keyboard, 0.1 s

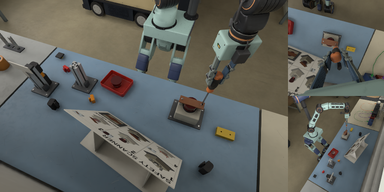R 250 474 370, 0 100 0, 99 0 11, 31. Base. Camera 1573, 0 84 53, 100 0 0

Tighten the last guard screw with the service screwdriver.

> d1 s2 e12 x31
